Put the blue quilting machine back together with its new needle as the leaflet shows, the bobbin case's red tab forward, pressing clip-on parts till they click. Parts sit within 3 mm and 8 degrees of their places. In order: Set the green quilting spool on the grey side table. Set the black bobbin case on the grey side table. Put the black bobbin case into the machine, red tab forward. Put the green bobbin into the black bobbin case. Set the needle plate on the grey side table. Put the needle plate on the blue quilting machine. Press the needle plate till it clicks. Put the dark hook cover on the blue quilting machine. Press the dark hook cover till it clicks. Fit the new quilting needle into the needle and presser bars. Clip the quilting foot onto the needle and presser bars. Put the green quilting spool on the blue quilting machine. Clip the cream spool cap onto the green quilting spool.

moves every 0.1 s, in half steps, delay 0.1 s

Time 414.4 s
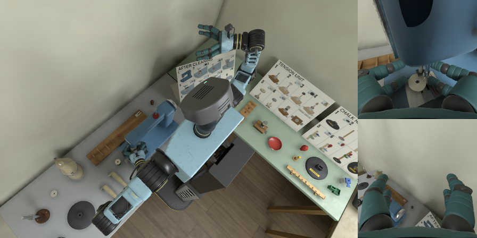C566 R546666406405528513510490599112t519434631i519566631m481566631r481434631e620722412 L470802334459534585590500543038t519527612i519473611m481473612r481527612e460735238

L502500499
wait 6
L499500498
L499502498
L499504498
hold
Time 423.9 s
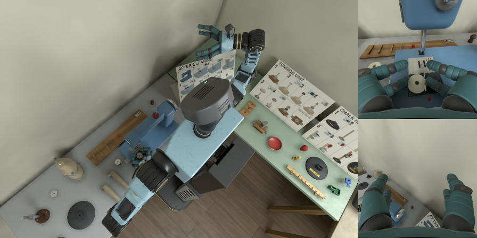C566 R546666406405528513510490599112t519434631i519566631m481566631r481434631e620722412 L478802322440536571577501564029t519523609i519478609m481477609r481522609e468741235

hold
hold
Lm500504498r500497499
Lr500497500
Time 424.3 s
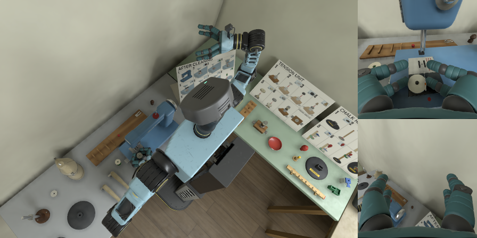C566 R546666406405528513510490599112t519434631i519566631m481566631r481434631e620722412 L478802322440536571577501564029t519523609i519478609m481477609r481522609e468741235

hold
L502500499
Lm500503499r500497499
L504500500501498502500
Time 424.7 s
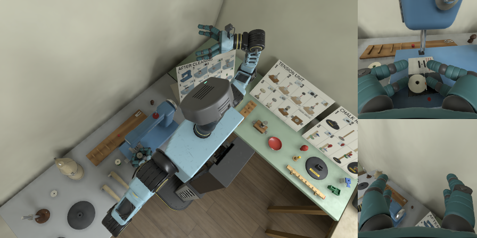C566 R546666406405528513510490599112t519434631i519566631m481566631r481434631e620722412 L478802322440536571577501564029t519523609i519478609m481478609r481523610e468741235

L504500500
L507500501r500497498
L510500503500498500500
L510500503
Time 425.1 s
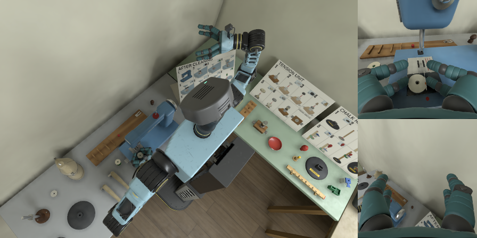C566 R546666406405528513510490599112t519434631i519566631m481566631r481434631e620722412 L479802322439535571576502565029t519523609i519478609m481478609r481523610e469742236

L510500503500496500500
L512500504500496500500
L513500505500496500500m500503499
L515498505500496500500r500497498
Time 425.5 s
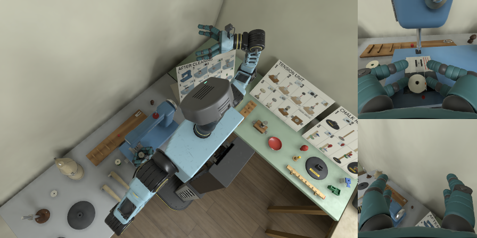C566 R546666406405528513510490599112t519434631i519566631m481566631r481434631e620722412 L481802323437535570575502567029t519523609i519478609m481477609r481523609e471744237

L515498505
L515498505500496500500
L517500504e507514512
L517500504
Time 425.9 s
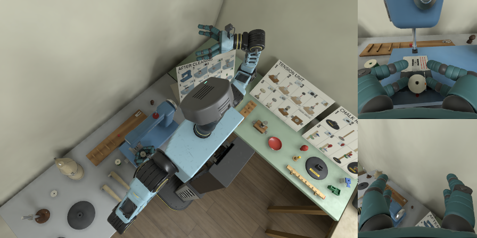C566 R546666406405528513510490599112t519434631i519566631m481566631r481434631e620722412 L483802324436535568573502568029t519523609i519478609m481477609r481523609e473745237

L517500506502498499500
L517500506
L517500506500498500500
L517500504500498500500
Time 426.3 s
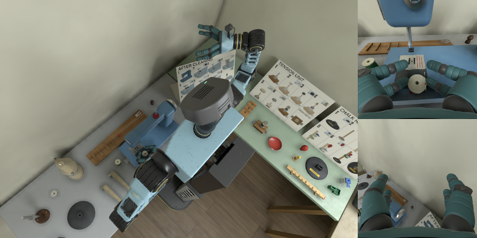C566 R546666406405528513510490599112t519434631i519566631m481566631r481434631e620722412 L486802325435535568573501569029t519523609i519478609m481477609r481523609e474747239

L517500504500496500500
L515500505r500497499
L515500505m500504499
L515500505500498500500
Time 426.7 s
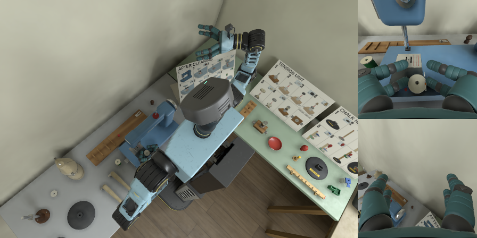C566 R546666406405528513510490599112t519434631i519566631m481566631r481434631e620722412 L488802326434535567571501570029t519523609i519478609m481477609r481523609e476749240

L514500503
L514500503500498500500m500503499
L512500504
L510500503500498500500
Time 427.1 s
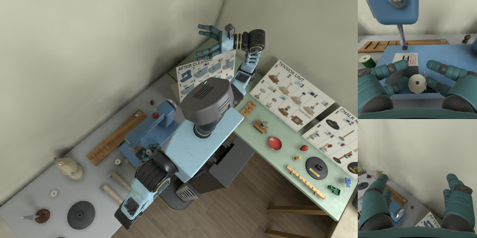C566 R546666406405528513510490599112t519434631i519566631m481566631r481434631e620722412 L491802327433535566571502571029t519523609i519478609m481478609r481523609e479751241

L510500503
L507500501
L507500501
hold
